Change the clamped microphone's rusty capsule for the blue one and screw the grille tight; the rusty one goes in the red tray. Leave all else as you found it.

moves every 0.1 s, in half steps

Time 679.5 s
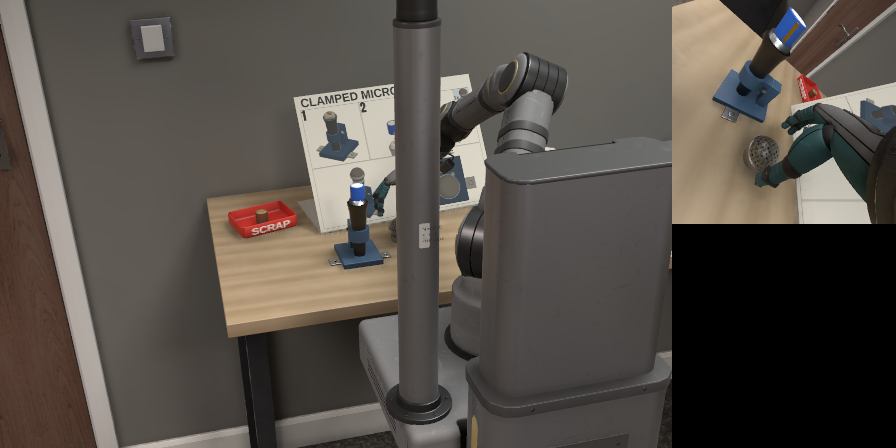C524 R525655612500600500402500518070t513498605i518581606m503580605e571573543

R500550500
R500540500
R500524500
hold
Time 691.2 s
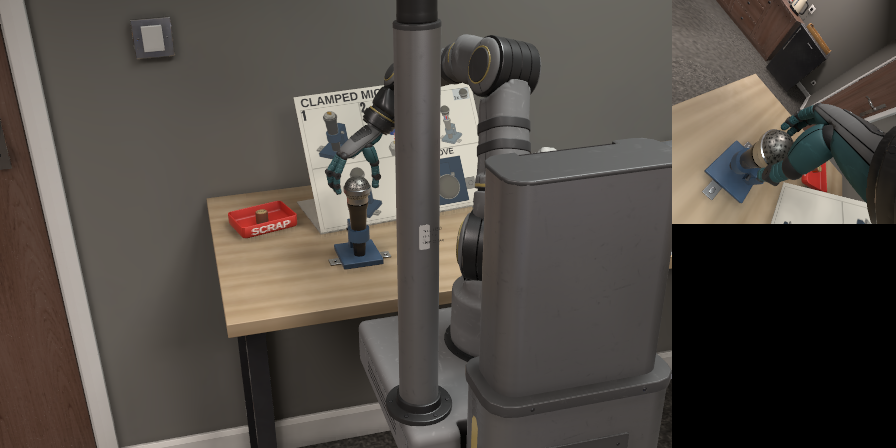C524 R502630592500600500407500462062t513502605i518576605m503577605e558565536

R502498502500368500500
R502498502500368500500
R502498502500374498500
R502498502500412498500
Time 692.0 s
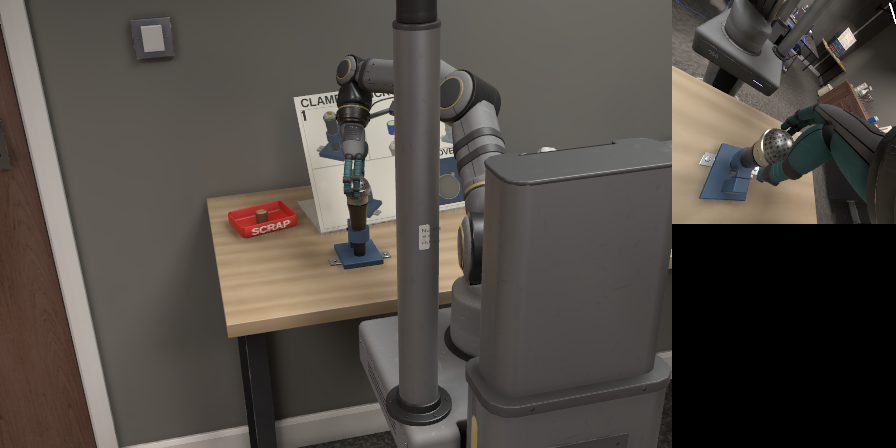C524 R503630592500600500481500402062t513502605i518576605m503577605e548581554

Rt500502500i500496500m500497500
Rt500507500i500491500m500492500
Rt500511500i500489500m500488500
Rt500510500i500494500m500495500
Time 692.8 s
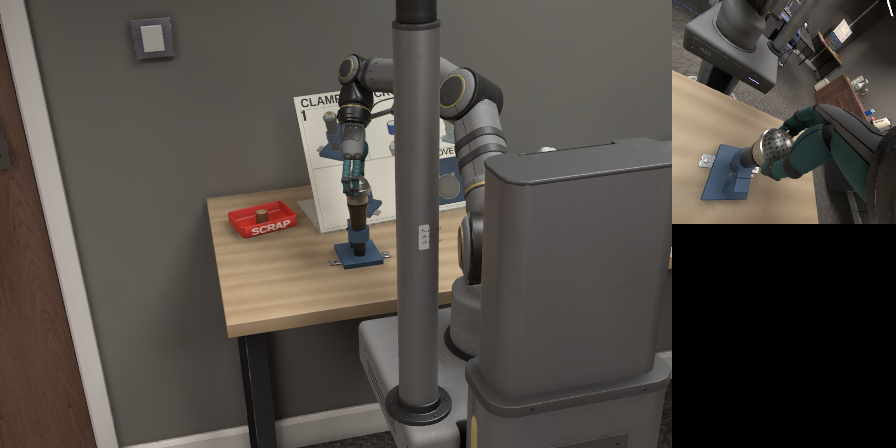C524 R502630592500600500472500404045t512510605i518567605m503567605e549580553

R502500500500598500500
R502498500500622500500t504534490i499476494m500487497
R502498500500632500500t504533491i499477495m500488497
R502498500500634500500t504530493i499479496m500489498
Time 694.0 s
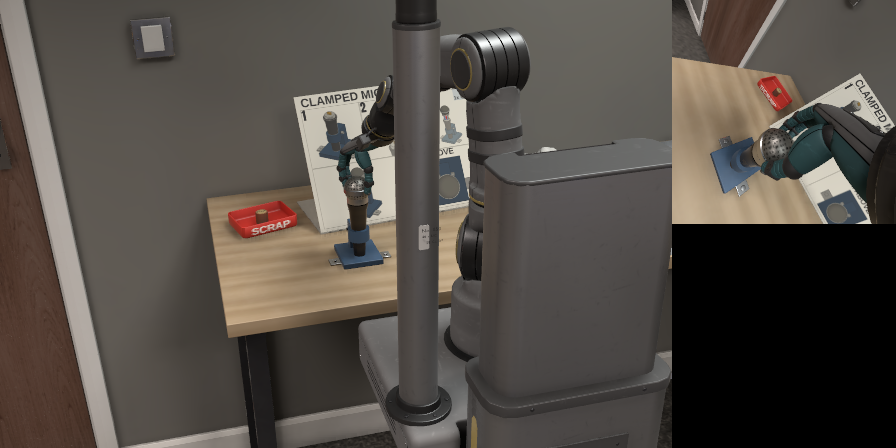C524 R503630592500600499442501581044t513510604i518568605m503567605e548555506

R502498498500594500500t503526495
R500498498500594500500m501490498
R500496500502600500500t503525495i499481496e413518463
R500496500502614500500t502523495i499482496
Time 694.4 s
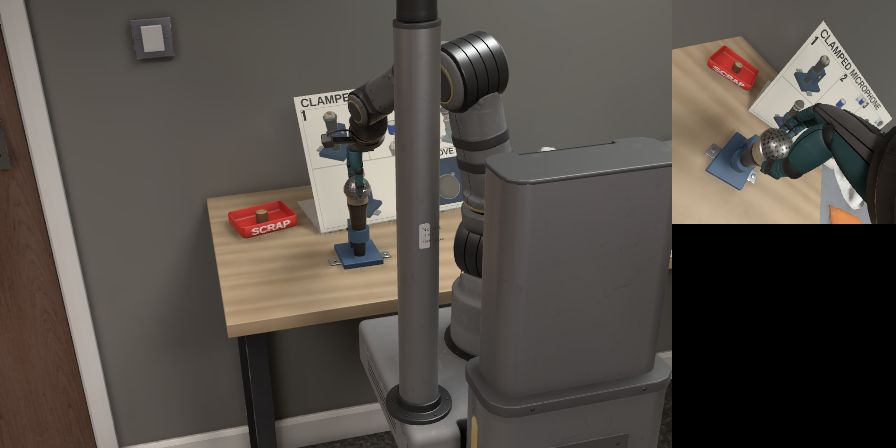C524 R503630592499600500496500600044t514511605i518568605m503567606e539555500

R500498500502626498500
R498500500500632498500t502521496i499484497m500492498
R498500500500632498500i499485498
R500498500500632500500t502520497m500493498
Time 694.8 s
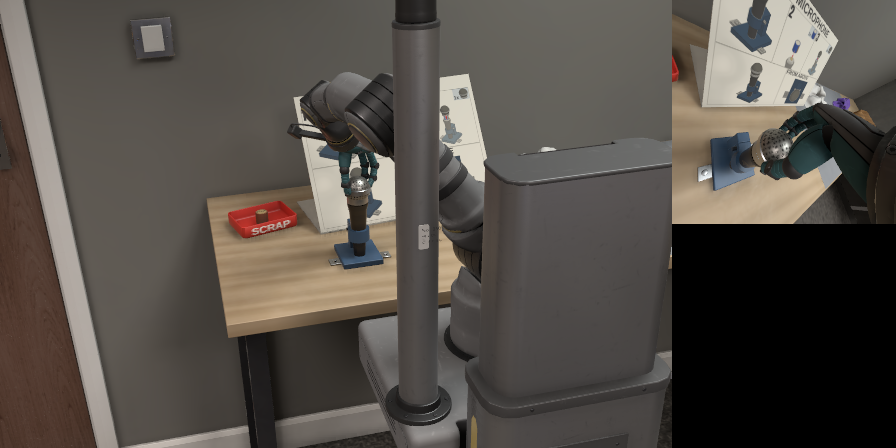C524 R503630592500600500568500573044t513510605i518567605m503566606e512567496

R500498500500632500500i499486498
R500498500500632500500
R500498500498632500500
R500500502498632500500t502522496i500485497
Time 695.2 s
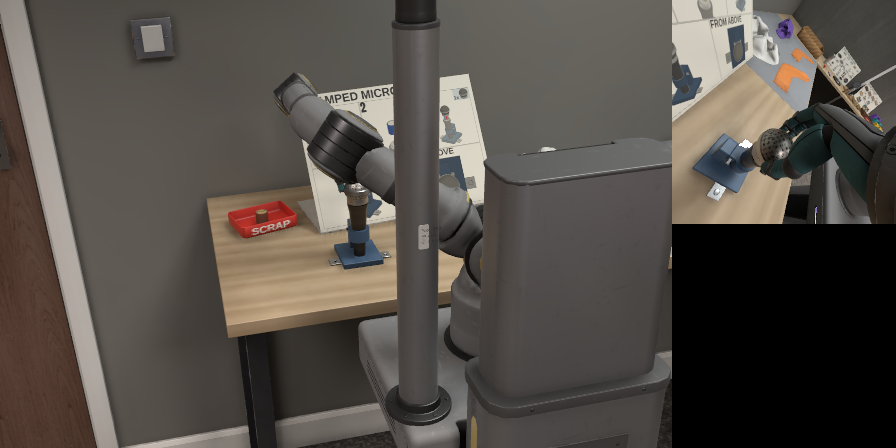C524 R503630592500600501600500502044t513510605i518567605m503566605e498582510

R500498502498612500500e502548609
R500498502498570500500t502523496i499484497m501492498
hold
Rt504524495i499483497m501491498
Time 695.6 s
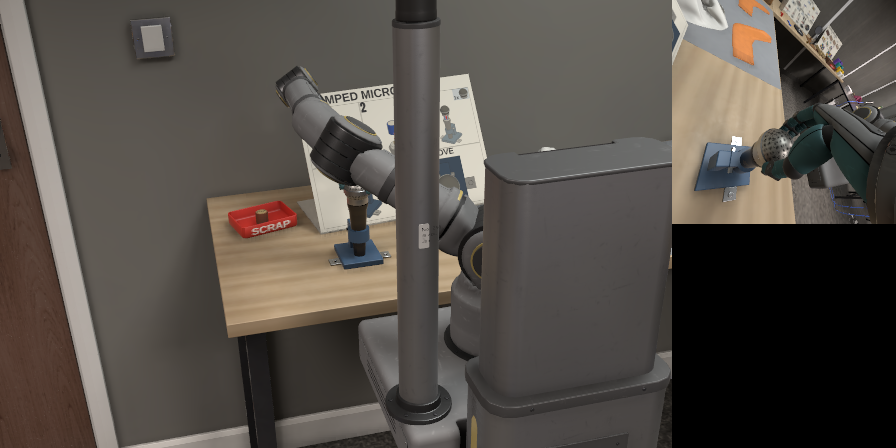C524 R503630592500600500593500462044t512510605i518567605m503567605e499589524

R500498500
hold
Rt502514499i500490499m500495499
Rt499501500i500499500m500499500
R500498502500498500500t499499500i500501500m500501500
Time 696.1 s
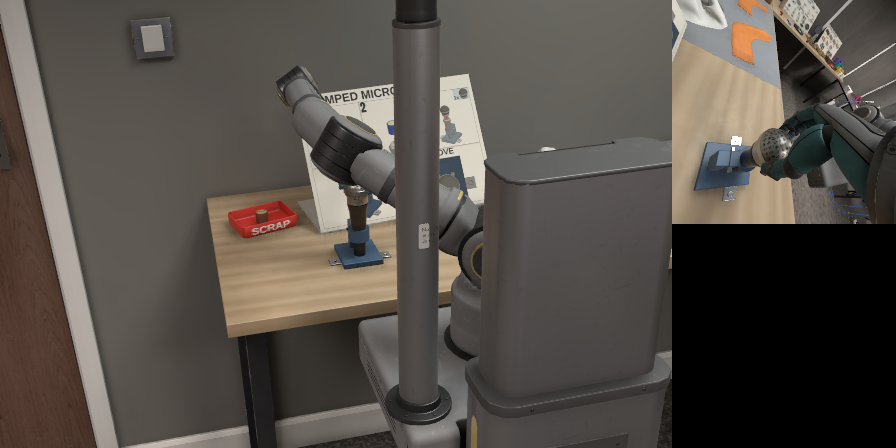C524 R502630592500600500593500462047t513509605i518569605m503567606e499589524

R500498502500492500500t499499500i500501500m500502500
R502498502500468500500t500498500i500501500m500502500
R502498502500428500500t500497500i500502500m500502500
R502498500500392500500t500493500i500507500m500508500e505448400
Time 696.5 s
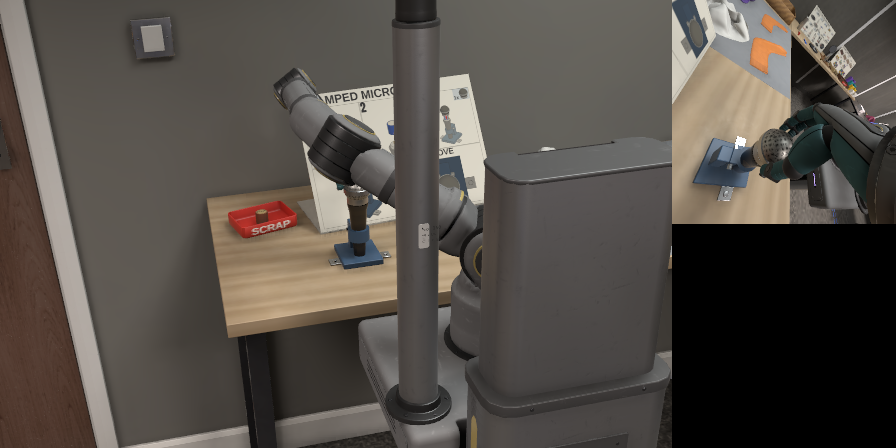C524 R502630592500600500599500487052t512506605i518571605m503571606e498587520

R502498500500372500500t500495500i500508500m501508500
R502498500500366500500i500504500m501505500
R502500500502366500500m500501500
R502500500502366500500i500499500
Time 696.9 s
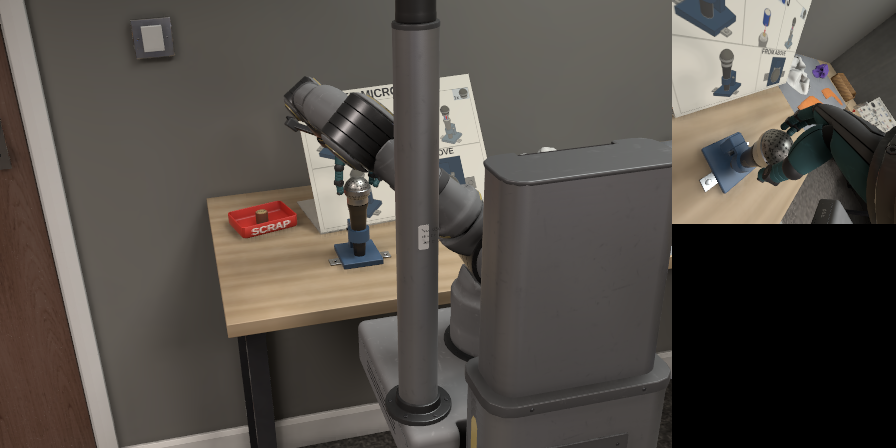C524 R502630592499600500578501562062t512502605i518577605m503577606e504575501

R502500500502366500500i500499500
R502500500500366500500e646408486
R502500500500366500500
R500502500500372500500e657440537
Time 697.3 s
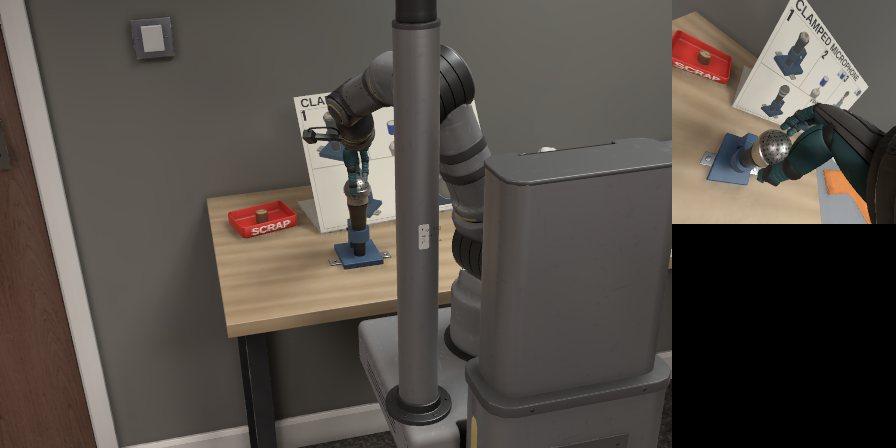C524 R502629592500600500508500600062t512502605i518576605m503577606e528559496

R500508500500386500500t500501500
R500508502500398500500
R502506502500404500500
R503500504502402500500
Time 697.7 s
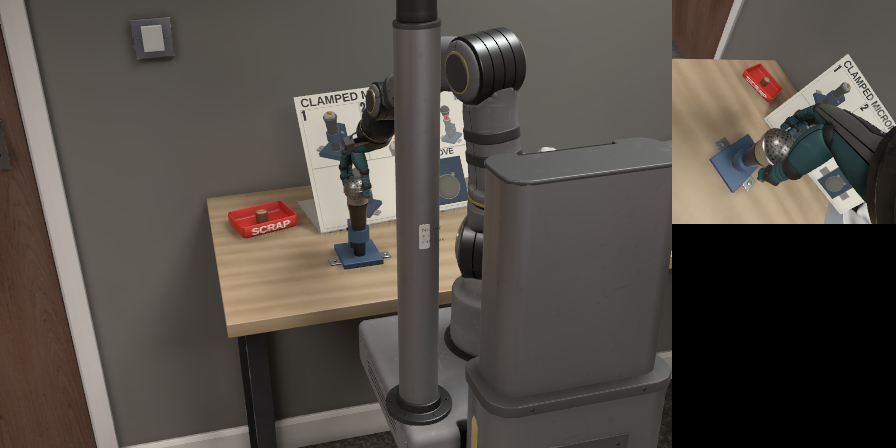C524 R502631592500600499448501586061t512503605i518576605m503577606e545554503

R503498504502400500500
R501498504500390502500
R501498504500378502500
R503498504500370502500
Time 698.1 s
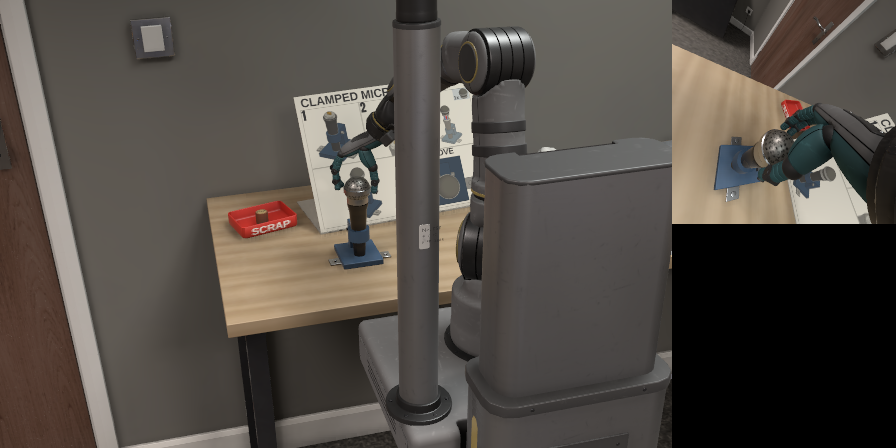C524 R502630592500600500406501534061t512503605i518576605m503577606e551556515

R502498502500366502500
R502498502500366500500
R502500502500366500500
R504500501500366500500
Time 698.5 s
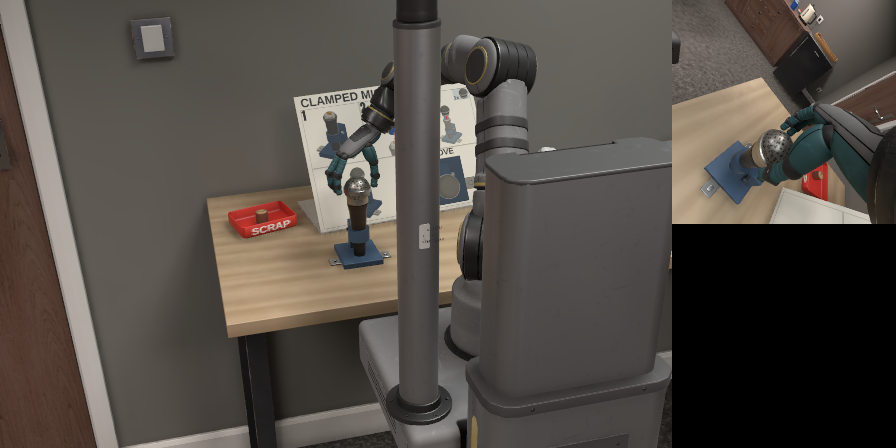C524 R502630592500600500411500455061t512503605i518576605m503577606e557564535

R504500501500368500500
R502500502500368500500
R500500502500372498500
R502498500500408498500
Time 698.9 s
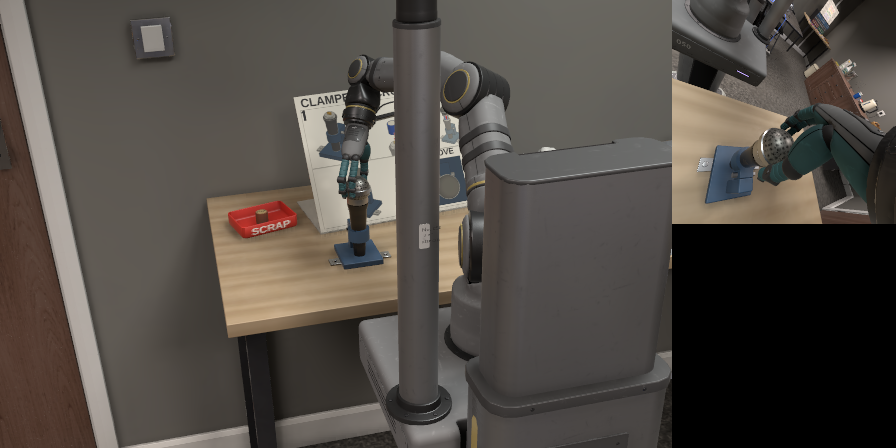C524 R502631592499600500469500405061t512503605i518576605m503577606e551578551

R502498500500452498500
hold
hold
hold
Rt500504500i500495500m500495500
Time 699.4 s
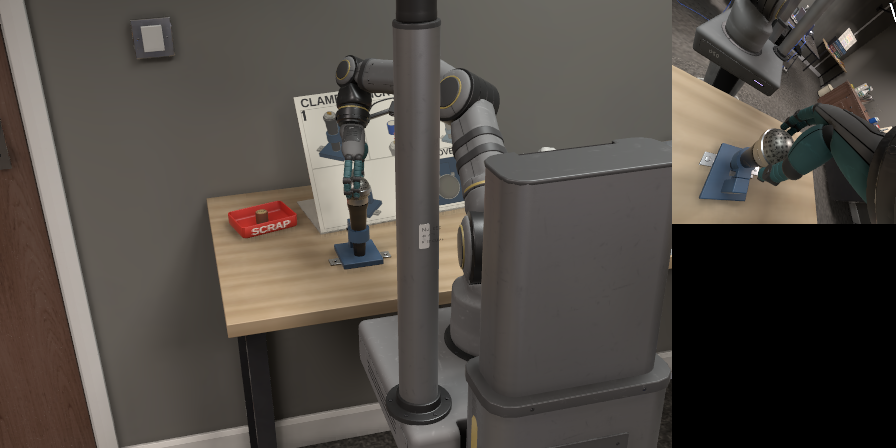C524 R503631592500600500481500402061t512503605i518576605m503577606e547581553

Rt500510500i500490500m500490500
Rt500511500i500489500m500489500
R500498500500502500500i500496500m500498499
R500498500500512500500t501519497i499489498m501496498
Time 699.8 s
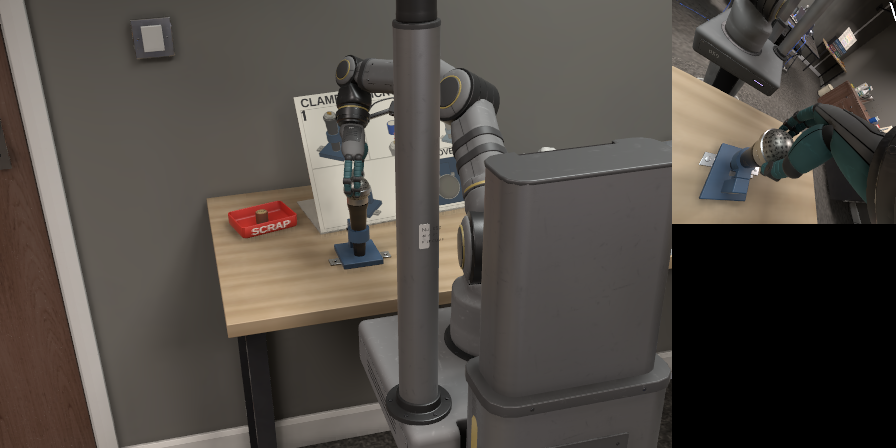C524 R502630592500600500481500402048t513509605i518569606m503569606e547581553

R500498502500526500500t502531492i499481496m501492497
R500498500500562500500t503532491i499479496m500490498
R500498500500596500500t504534490i499476495m500487498
R502498498500622500500
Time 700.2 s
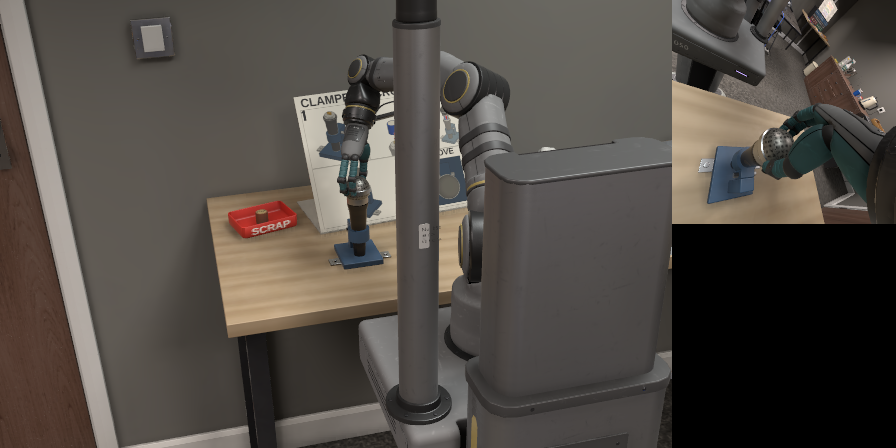C524 R502631592501600500451500413044t512511604i518568605m503568605e552576550

R502498498500630500500t503532491i499477495
R502498500500632500500t503529493i499481497m501490498
R500498500500632500500t503525494i499484497m501492498
R500498500500632500500t503521496i499486498m500494499
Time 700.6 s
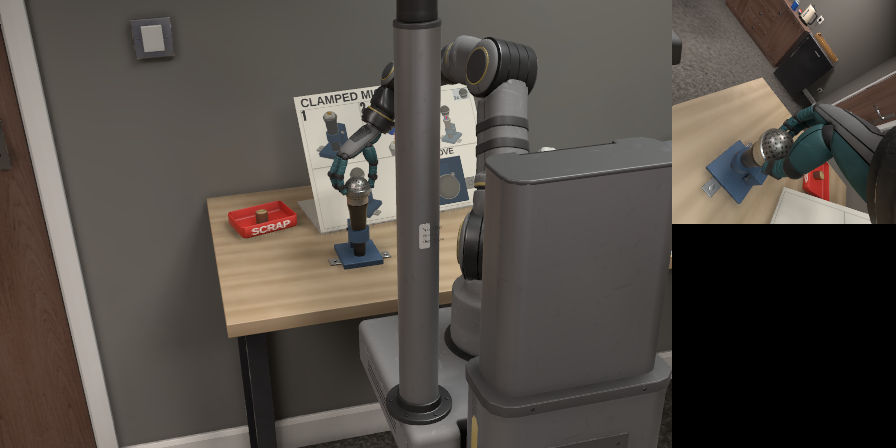C524 R502630592501600500404500473045t512510605i518568605m503567605e557563533

R502498500502632500500t503519497i499488499m500495499
R502498500502632500500t503518497i499489499
R502498500502630500500
R502498500500618500500t503520497i499486498m500493499
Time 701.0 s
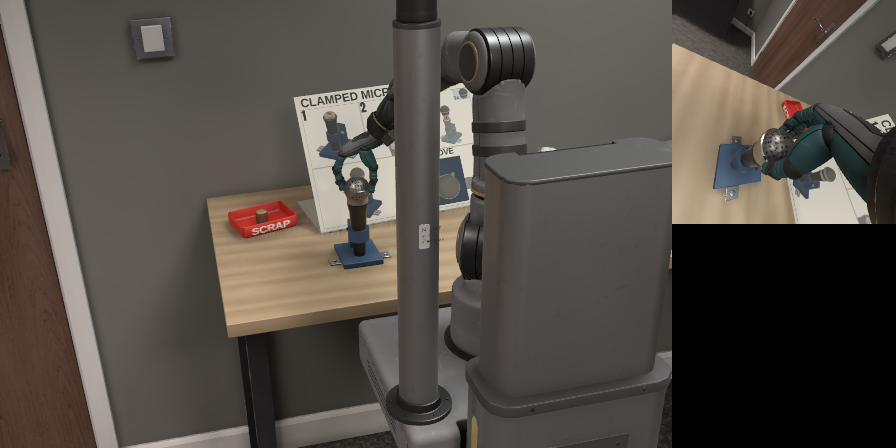C524 R502631592501600499414501551045t512510604i518568605m503568605e551555513

R502498500500602500500t503525495i499483497m501492498
R500498500500592500500t503527494i499481496m501490498
R500498500502588500500t502528493i500480496e468502462
R500498500502590500500
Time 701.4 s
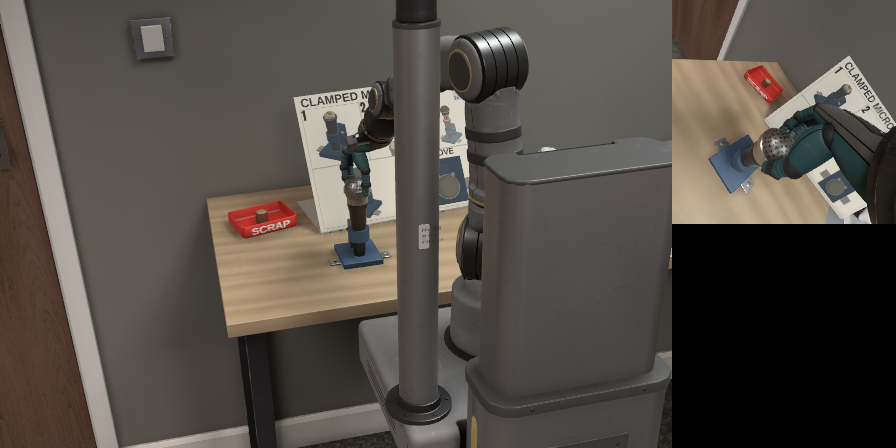C524 R503631592499600499458501591045t512511604i518568605m503568605e546554503

R500498500502592498500t503527494i499481497
R500496500500598498500e440510489
R500494502502604498500t504524495i498483497m500491499
R500496502502614498500t503523495m500492498
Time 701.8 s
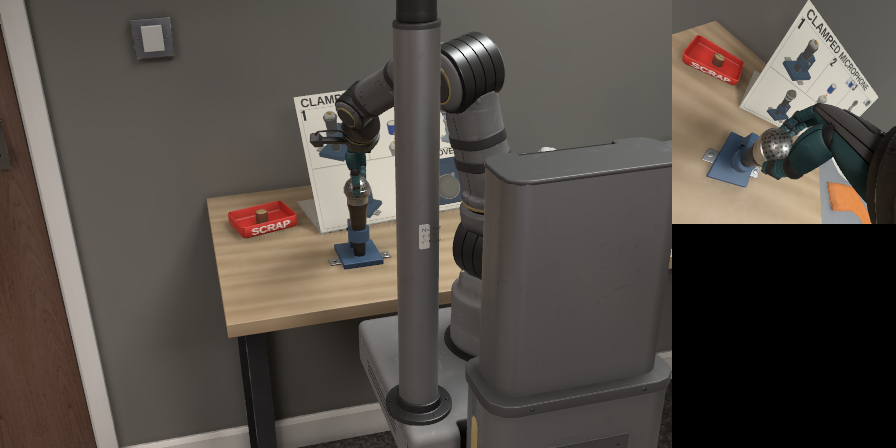C524 R503630592499600500515500599045t513511605i518568605m503568605e535556500

R500498502500622498500t502522496i499484498m500493499
R500498500500628500500t502522496i499485498
R500498500500630500500t502522496i499486498e382582546
R500498500500632500500t502522496
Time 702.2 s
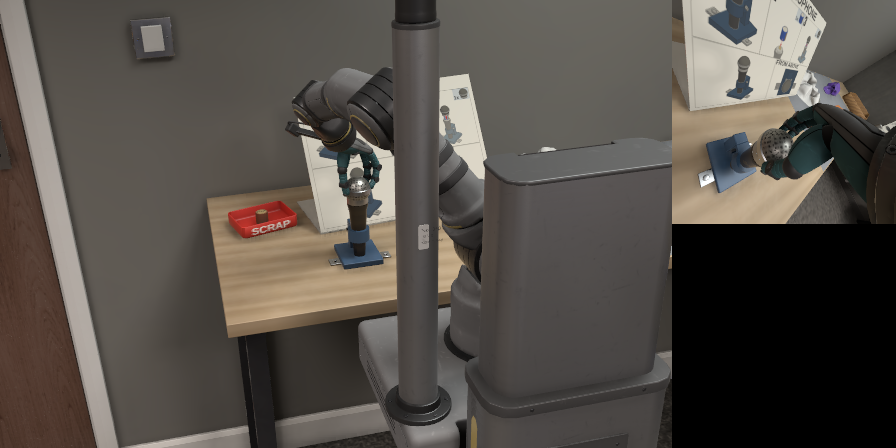C524 R503631592500600501579500561045t513510605i518568606m503567605e511568501

R500498500498632500500
R500498500498632500500
R500498500498630500500t503523496i500485498e479570614
R500498500498598500500
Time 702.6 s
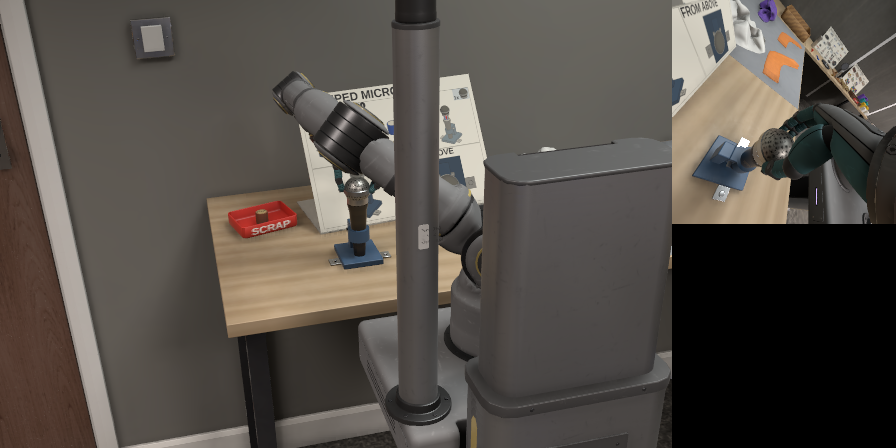C524 R503631592500600501599500485045t512510605i518568606m503567605e500583518

R500498500498556500500
hold
hold
Rt503524495i499484497
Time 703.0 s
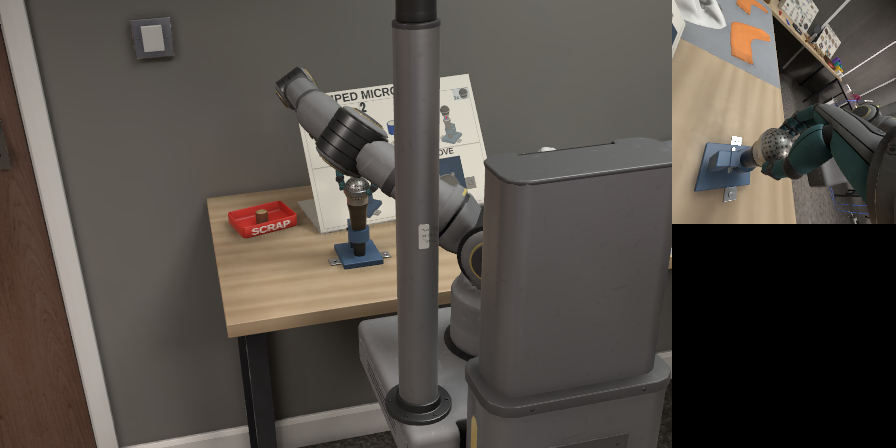C524 R502631592501600500592499461045t512510604i519568606m503567605e501586525

Rt503522496i499486498
Rt501510499i499493499m500497499
Rt500499500i500501500m500501500
R500496502500494502500t500499500i500501500
R500496502500486502500t500499500i500502500m500502500
R500496500500454502500t500498500i500502500m500502500
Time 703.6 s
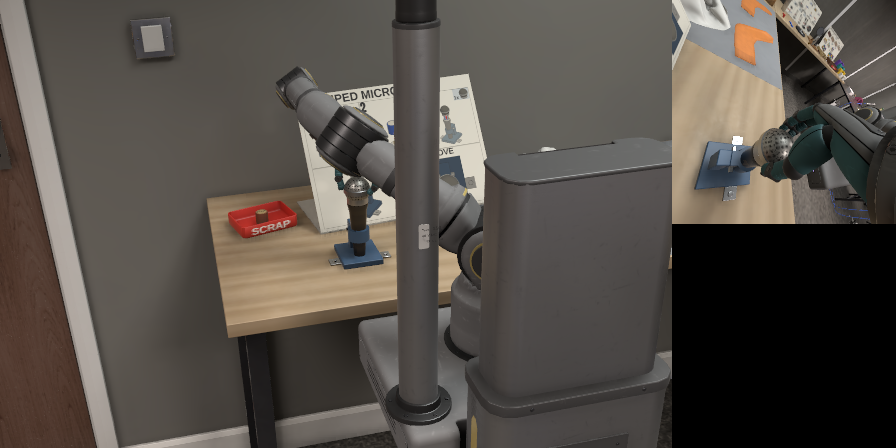C524 R502631592500600500594500466050t512508604i518571605m503570605e501585525

R502496500500416500500t500496500i500503500m500504500
R502496500500384500500t500493500i500507500m500507500e517436398
R502496500502370500500t501495500i500505500m500505500
R502498500502366500500i499502500e568414403
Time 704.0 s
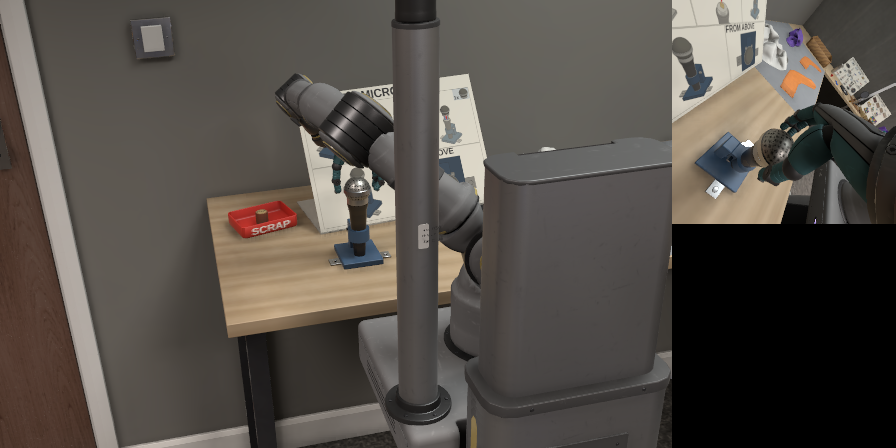C524 R502631592499600500595501531061t512502605i518577606m503576605e503576510

R502498500502364498500
R502498500500364498500m501500500
R502498500500364500500t500501500
R500500500500368500500
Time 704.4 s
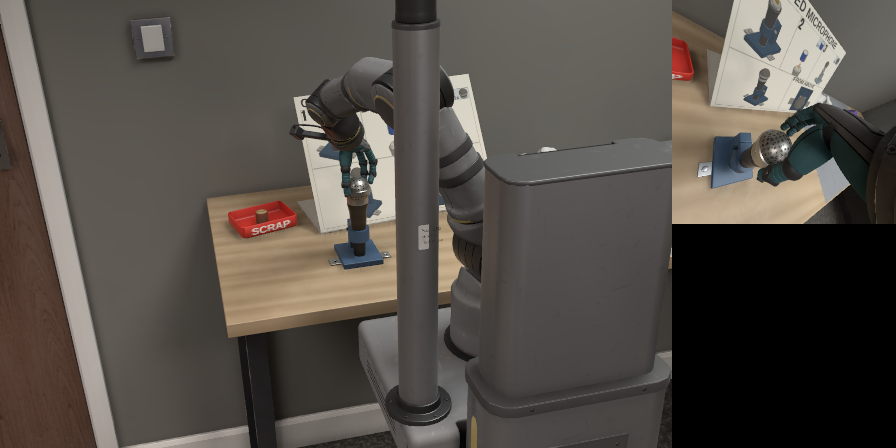C524 R503630592500600500542500591061t513502604i517576606m504576605e521562499

R500504500500374500500e644450516
R500506500500382500500
R500506500500392500500
R502504502500400500500
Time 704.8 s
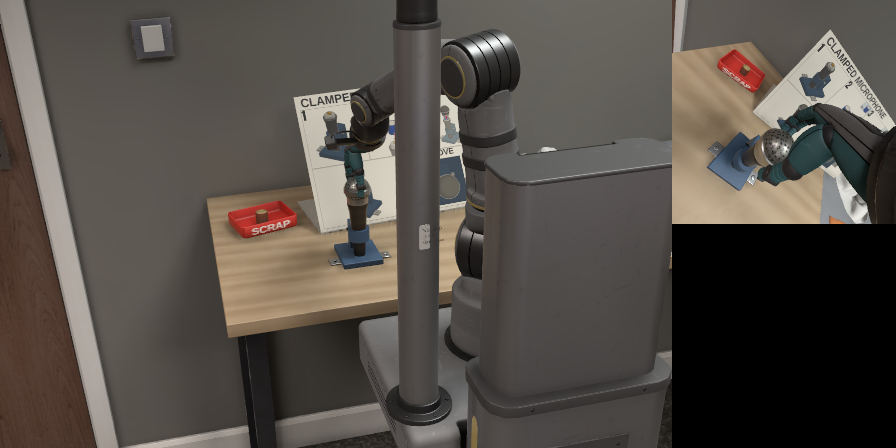C524 R502631591500600499473501596061t513503604i517576606m504576605e543555501

R503502504500406500500
R503498504500406500500
R501498504500402502500
R501498504500392502500
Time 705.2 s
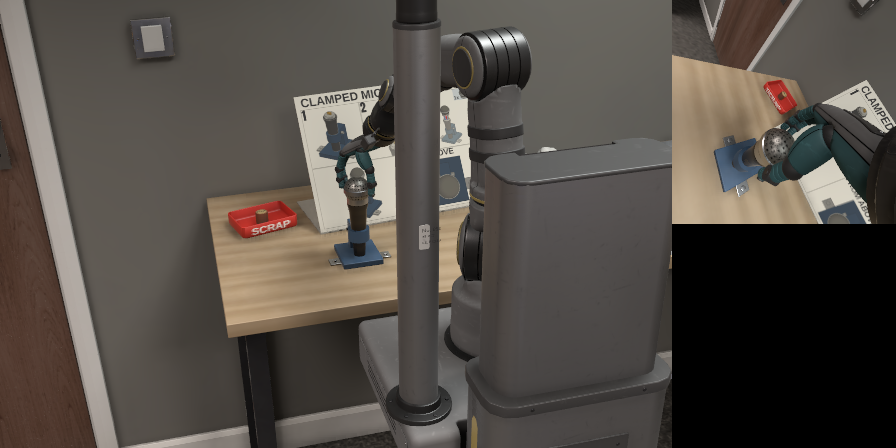C524 R502631592501600499425501566061t513503604i517576606m504576605e548555508

R501498504500380502500
R502498502500370502500
R502498502500366502500
R502498502500366502500
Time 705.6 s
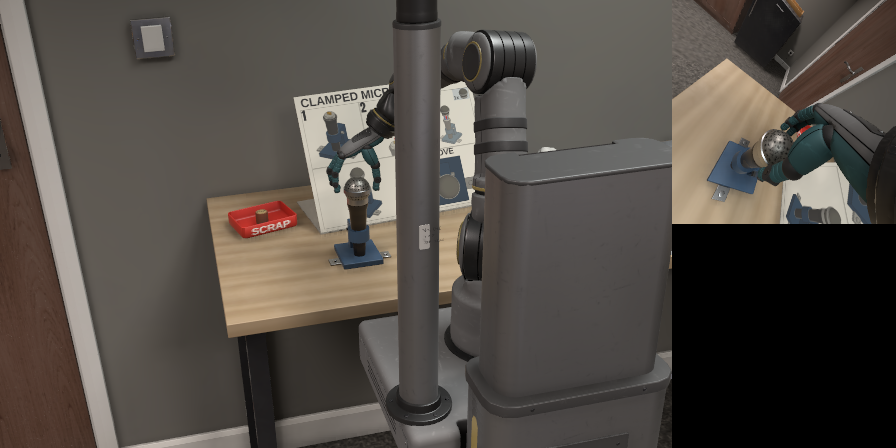C524 R502630592500600500400500494061t513503604i517576606m504576605e554559524

R502500502500366500500
R504500501500366500500
R502500502500368500500
R502500502500368500500
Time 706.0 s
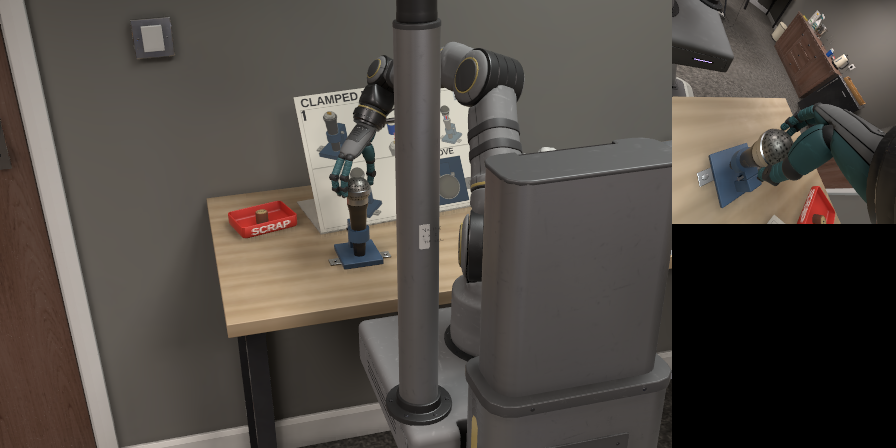C524 R502630592499600500436500424061t513503604i517576606m504576605e554570544

R502500502500372498500
R502500500500408498500
R502498500500452498500
hold
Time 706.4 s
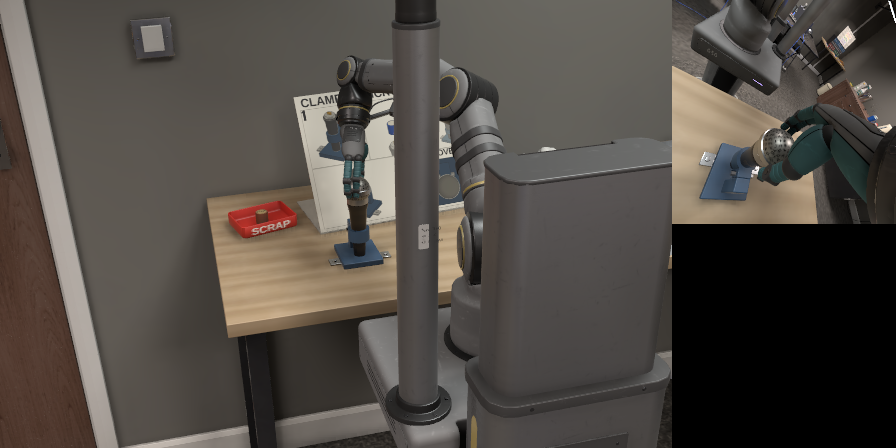C524 R503631592500600500481500402061t513503604i517576606m504576605e547580553

hold
hold
Rt500502500i500499500m500498500
Rt500508500i500493500m500492500
R500500500t500512500i500489500m500488500
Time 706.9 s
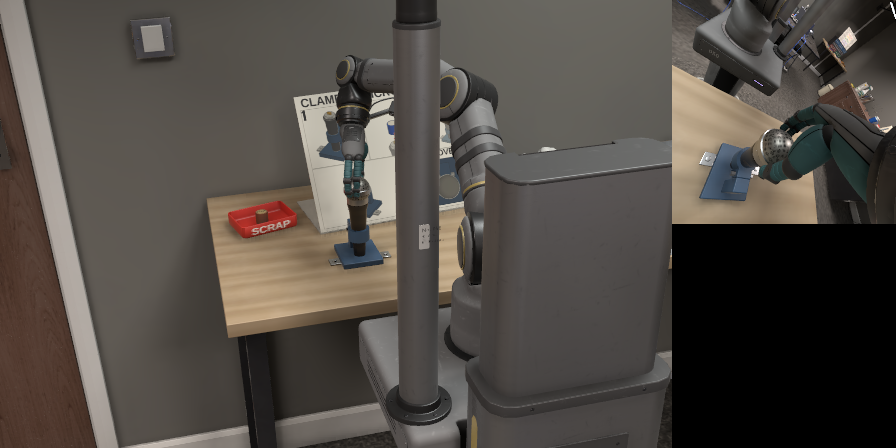C524 R503631592500600500481500402052t513507605i517572606m504571605e546580553

R500500500500502500500t500512500i500489500m500488500
R500500500500510500500t500498500i500499500m500498500
R500500502500526500500t500512499i500494499m500497499
R500500502500564500500t501526495i500486497m500493497
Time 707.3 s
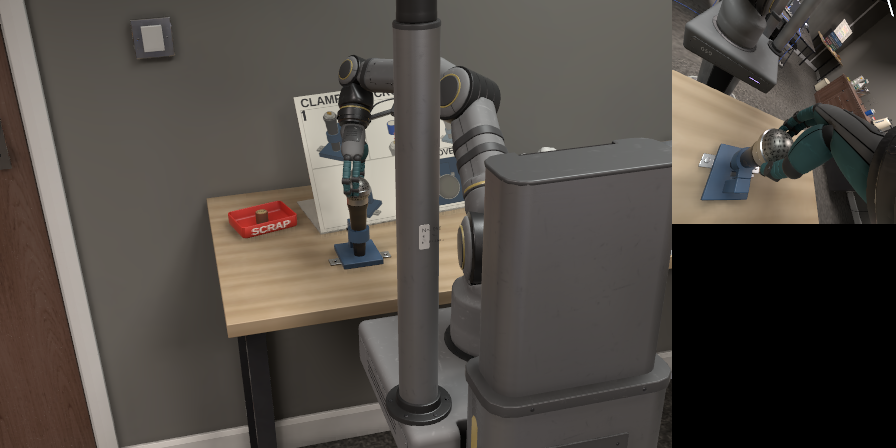C524 R502631592500600500472500404046t513509605i518568605m504568606e547579552

R502498502500600500500t502536491i499479496m500489497
R502498500500626500500t502534491
R500498500500634500500t503535490i499477495m500486497
R500498500500636500500
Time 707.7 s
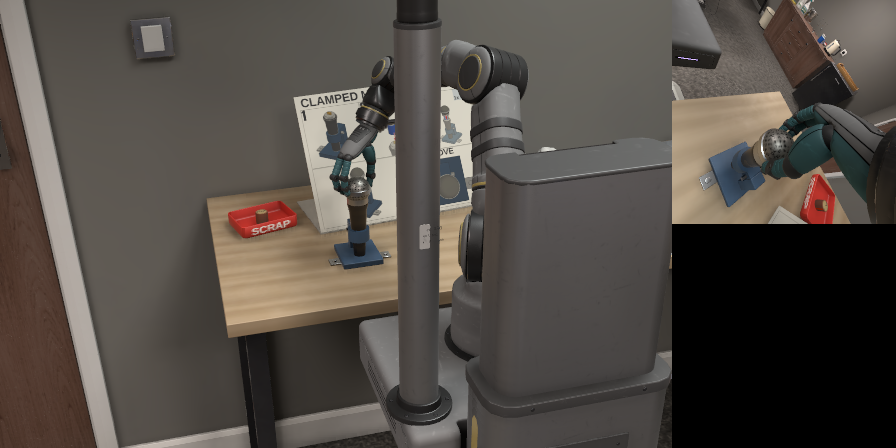C524 R502631592501600500415501448044t513510605i518567605m504567605e555569542

R500498500500636502500
R500498500500636502500
R502500502500636500500
R502500502500634500500
